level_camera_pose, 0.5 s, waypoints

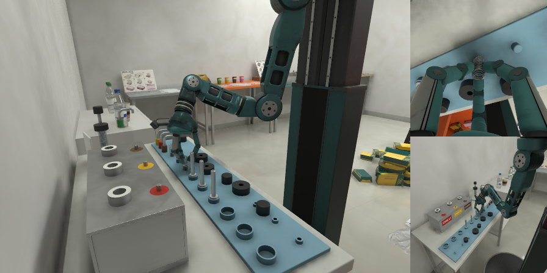R -82 318 745, 0 100 0, 47 0 88, 17, tips 0 -17 153, 14 8 153, -15 8 153. Base. Camera 376, -1 31 95, 100 4 0
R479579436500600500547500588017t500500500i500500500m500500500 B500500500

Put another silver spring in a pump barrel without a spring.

R478568434498600499547502588001t500509496i489493493m511493493
